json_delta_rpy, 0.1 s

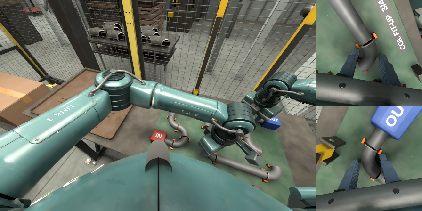R 413 -406 32, 7 -14 -99, -90 -44 0, 41. L 265 -184 33, 0 0 -100, -42 91 0, 41. Base. Head 0 49. Camera 107 0 471, 66 0 -75, 0 -100 0

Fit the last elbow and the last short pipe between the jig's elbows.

{"right": {"position": {"x": -0.5, "y": 0.0, "z": 4.6}, "grip": 0.38}, "left": {"position": {"x": 0.0, "y": 0.0, "z": 4.5}}}
